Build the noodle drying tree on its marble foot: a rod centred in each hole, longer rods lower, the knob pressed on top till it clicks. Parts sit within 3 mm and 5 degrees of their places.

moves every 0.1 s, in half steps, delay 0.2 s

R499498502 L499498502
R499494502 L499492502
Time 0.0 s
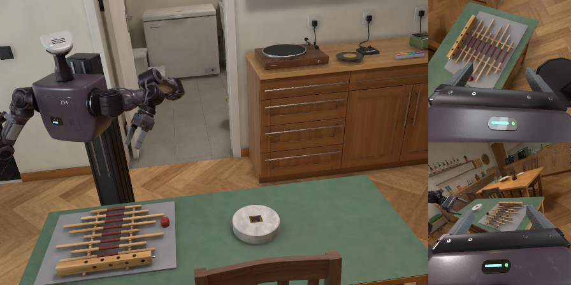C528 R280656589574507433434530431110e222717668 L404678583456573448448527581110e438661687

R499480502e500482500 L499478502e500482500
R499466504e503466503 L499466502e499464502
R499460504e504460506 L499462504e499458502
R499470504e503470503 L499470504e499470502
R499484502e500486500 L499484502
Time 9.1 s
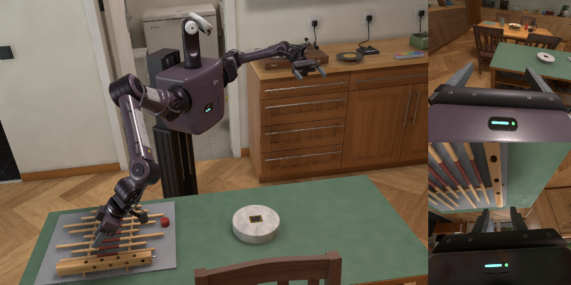C528 R390707485439579493512500401043e419608548 L604662695523523405403500476110e510660777

L497498501
hold
L497498503
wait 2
R497520501
R497542501
R499562502
R499576504500502500500
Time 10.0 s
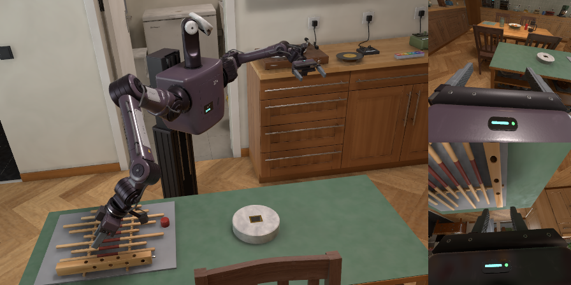C528 R390709485439579493512500401043e419609548 L604662695523523405403500476110e510660777

R496582505
R497576503500500500500
R499560502
R499540502
R499518502
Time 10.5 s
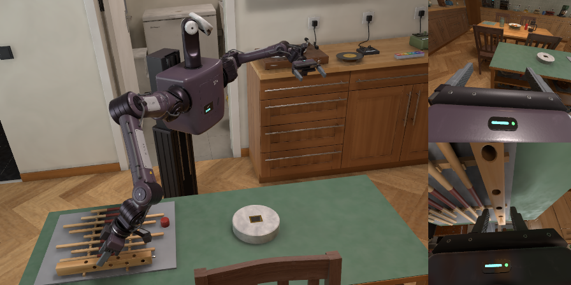C528 R389729485439579494511500401043e418622541 L604662695523523405403500476110e510660777

hold
hold
R499498502
hold
hold
hold
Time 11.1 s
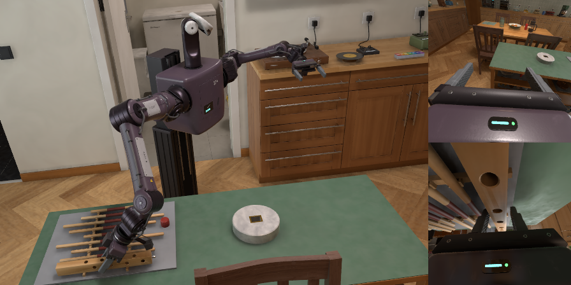C528 R389735486439579494511500401043e418627540 L604662695523523405403500476110e510660777

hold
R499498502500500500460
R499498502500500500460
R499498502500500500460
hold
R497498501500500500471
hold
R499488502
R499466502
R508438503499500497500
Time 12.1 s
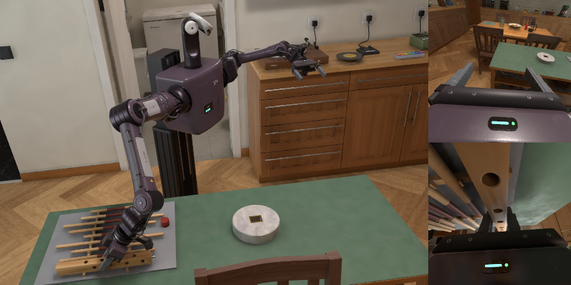C528 R389734486439579494511500401026e418627540 L604662695523523405403500476110e510660777

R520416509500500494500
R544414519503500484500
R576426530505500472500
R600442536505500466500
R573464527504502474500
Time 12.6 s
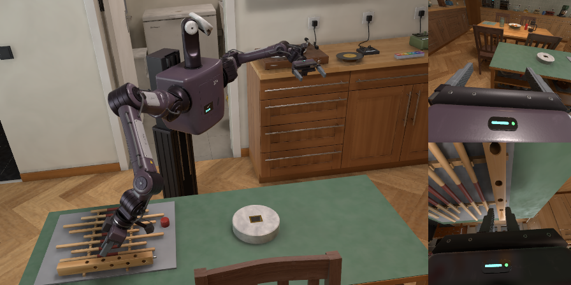C528 R395718487444582494511500401016e418613546 L604662695523523405403500476110e510660777

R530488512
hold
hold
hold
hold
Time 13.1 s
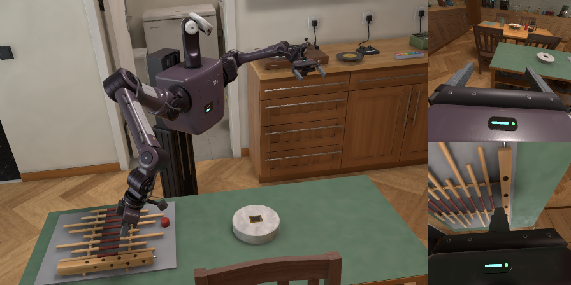C528 R409710492459591496511500401000e414605553 L604662695523523405403500476110e510660777

R486488497499500504540
R473476491497500509540
R456472485493500515540
R443474481492500518540
R438486477491500520540
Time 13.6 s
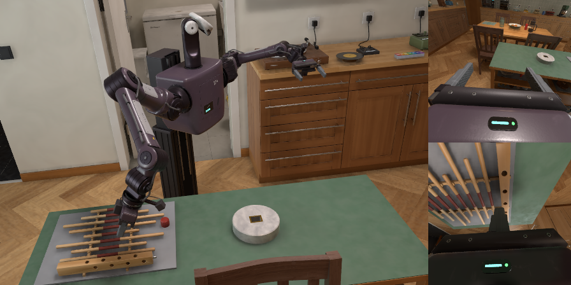C528 R407708491456589495510500401000e415604553 L604662695523523405403500476110e510660777

R440502478491500520533
R453512484492500516500
R469514492496500511500
R484508497498500506500
hold
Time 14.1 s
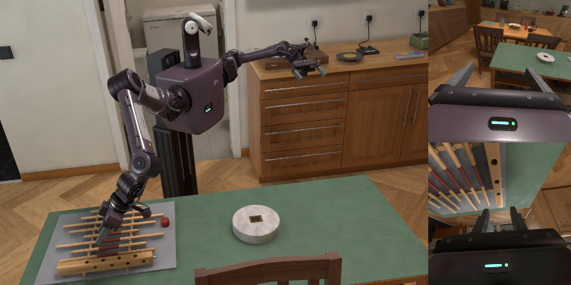C528 R392706486441580489511495401043e418606551 L604662695523523405403500476110e510660777

hold
hold
R499518502
R499542502
R500564500
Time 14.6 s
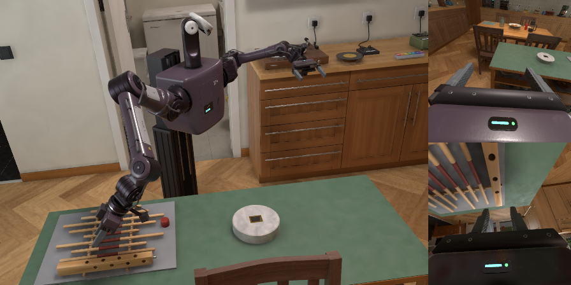C528 R390707485439578489511494401043e419607550 L604662695523523405403500476110e510660777

R500578500
R499582502
R499578502
R499560502
R499542502
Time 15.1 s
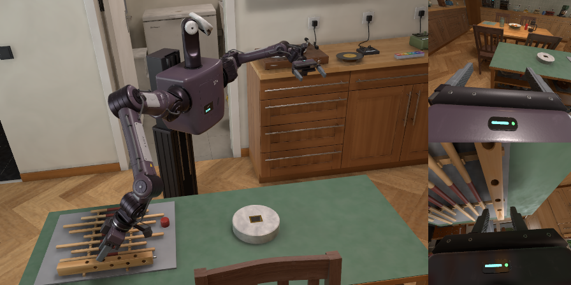C528 R390724485439578489511494401043e418618544 L604662695523523405403500476110e510660777

R499520502
hold
hold
hold
hold
